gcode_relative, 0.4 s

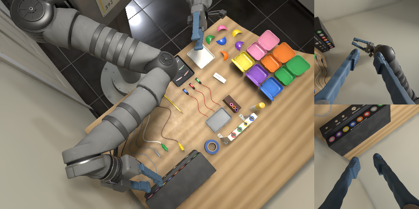R 569 -407 1070, 67 12 -74, 33 84 43, 30. L 392 81 1015, 46 -82 35, -51 8 86, 32. Camera 518 -312 1747, -13 15 -98, 78 62 -1

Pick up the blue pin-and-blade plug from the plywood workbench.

T1 G91 G1 X38.0 Y27.4 Z-21.3 A-26.9 B-3.6 C35.2 S30.2
T2 G91 G1 X0.0 Y-20.8 Z-16.7 A-19.4 B29.2 C-5.2 S32.4
